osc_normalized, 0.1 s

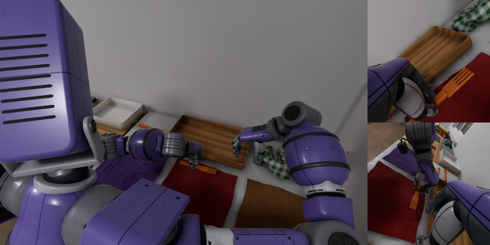R 475 -308 974, 0 0 -100, 17 99 0, 45, tips 15 17 124, 21 76 126, 4 77 125, -12 77 122. L 476 -121 850, 3 0 -100, -99 15 -3, 11, tips 15 -30 125, 22 -57 126, 4 -55 126, -13 -49 122. Base. Camera -10 -309 1468, 71 34 -61, 41 -91 -3

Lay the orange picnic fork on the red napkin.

[0.000, 0.000, 0.000, 0.000, 0.000, 0.000, 0.06, 0.000, 0.000, 0.000, 0.000, 0.000, 0.000, 0.000, 0.000, 0.000, 0.000, 0.000, 0.000, -0.018, -0.028, -0.037, 0.000, 0.000, 0.000, 1.00, 0.000, 0.000, 0.000, 0.000, 0.000, 0.000, 0.000, 0.000, 0.000, 0.000, 0.000, 0.000, 0.000, 0.000, 0.000]
